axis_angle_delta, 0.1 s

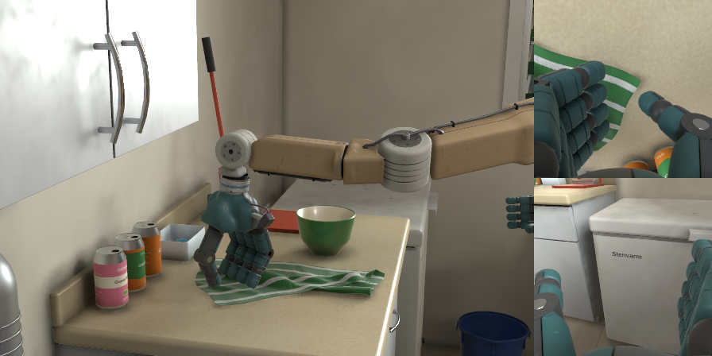R 595 -352 850, 52 84 -13, 85 -53 -2, 156, tips 0 -96 181, 43 93 184, 14 93 184, -14 93 184, -43 93 184. L 360 842 977, 5 7 -100, -23 97 6, 40, tips 0 34 181, 43 -31 183, 14 -31 183, -14 -31 183, -43 -31 183. Camera -901 1495 1521, 84 -50 -23, -51 -86 0

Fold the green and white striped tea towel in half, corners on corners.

right position: 0.0 0.0 0.0; rotation: 0.56 -0.71 -0.42 0.1; thumb: 0.0 0.0 0.0
left position: 0.0 -0.1 -0.3; rotation: -0.83 0.56 -0.01 0.6; gripper: 4.0; thumb: 0.0 0.0 0.0; index: 0.0 0.0 0.0; middle: 0.0 0.0 0.0; ring: 0.0 0.0 0.0; little: 0.0 0.0 0.0
